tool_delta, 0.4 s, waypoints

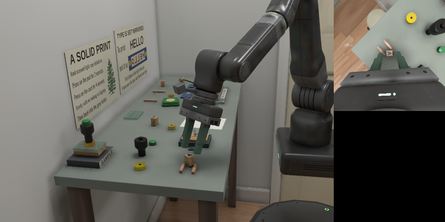R 44 386 794, -30 93 -23, -61 0 80, 40. Base. Camera 441, -2 33 94, 100 6 0

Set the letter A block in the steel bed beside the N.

R492502523499500502500 B500500500
